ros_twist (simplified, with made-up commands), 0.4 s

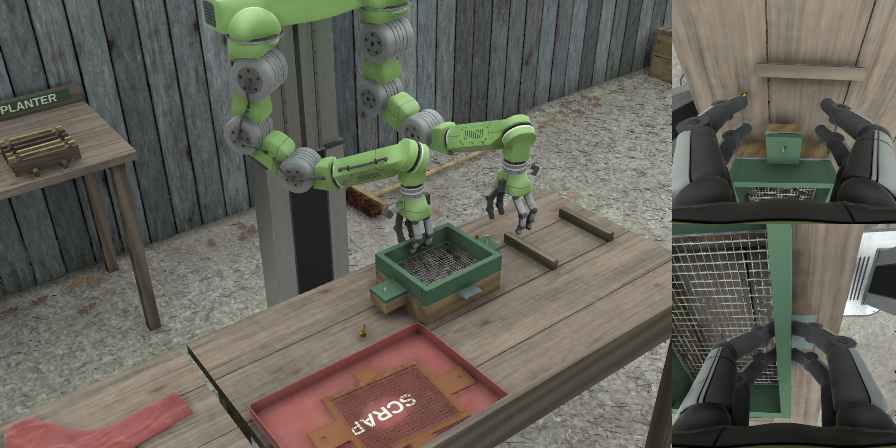R 412 30 85, 5 1 -100, -100 0 -5, 8, tips 19 -11 146, 18 13 145, -18 13 146, -18 -11 146. L 502 282 108, 0 0 -100, 100 0 0, 81, tips 18 48 146, 18 -49 146, -18 -48 147, -18 48 147. Base. Camera 1670 -1000 1150, -72 45 -52, 56 83 -5

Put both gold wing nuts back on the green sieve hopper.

right_twist: {linear: {x: 0.000, y: 0.000, z: 0.000}, angular: {x: 0.00, y: 0.00, z: 0.00}}
right_gripper: {position: 0.000}
right_thumb: {thumb_x: 0.000, thumb_y: -0.082, thumb_z: 0.055}
right_index: {index_x: -0.003, index_y: 0.105, index_z: 0.075}
right_middle: {middle_x: 0.003, middle_y: 0.110, middle_z: 0.085}
right_ring: {ring_x: 0.003, ring_y: -0.110, ring_z: 0.085}
left_twist: {linear: {x: -0.010, y: -0.002, z: -0.004}, angular: {x: 0.00, y: 0.00, z: 0.22}}
left_gripper: {position: 0.063}
left_thumb: {thumb_x: 0.000, thumb_y: -0.027, thumb_z: 0.000}
left_index: {index_x: 0.000, index_y: 0.031, index_z: 0.000}
left_middle: {middle_x: 0.000, middle_y: 0.028, middle_z: -0.001}
left_ring: {ring_x: 0.000, ring_y: -0.027, ring_z: 0.001}
cmd_vel: {linear: {x: 0.000, y: 0.000}, angular: {z: 0.000}}
